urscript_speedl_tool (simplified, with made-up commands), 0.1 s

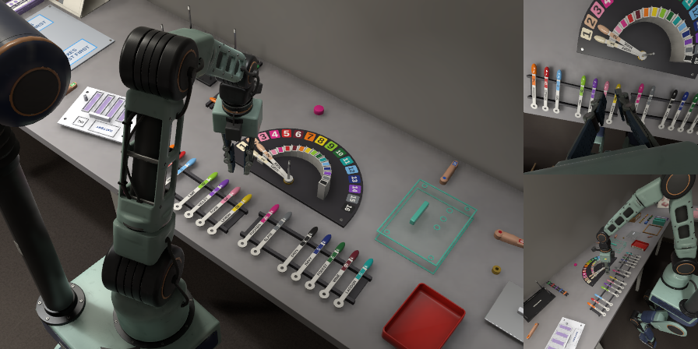R -46 1123 996, 0 100 1, 98 0 -19, 23. Base. Camera 1238, 0 76 65, 100 0 0

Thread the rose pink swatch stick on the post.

speedl(in_tool([-0.095, -0.061, 0.021, 0.05, 0.04, 0.67]), a=5)
rq_move(212)
set_base([0.000, 0.000, 0.00])
